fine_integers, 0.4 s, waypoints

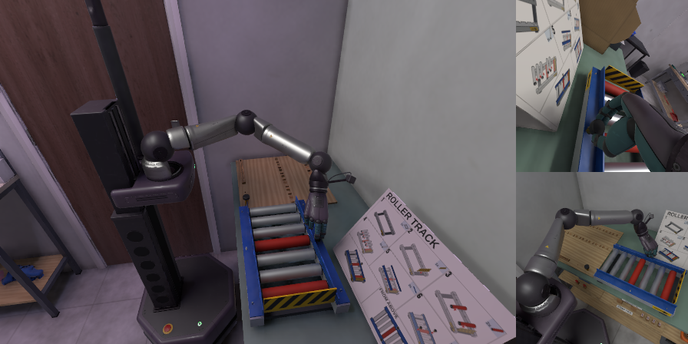R 592 -270 108, 0 -1 -100, -33 -94 0, 23, tips 15 26 124, 22 65 126, 6 63 125, -10 43 56, -22 42 51. Base. Camera 325 -833 745, 9 83 -55, 99 -13 -3
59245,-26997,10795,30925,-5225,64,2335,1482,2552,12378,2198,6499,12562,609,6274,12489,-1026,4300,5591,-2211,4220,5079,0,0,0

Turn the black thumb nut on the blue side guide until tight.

59573,-26890,10769,31308,-1803,-4,3571,1583,1873,12390,1794,7241,12529,429,7008,12486,-1033,4213,5739,-2158,4174,5115,6,9,0
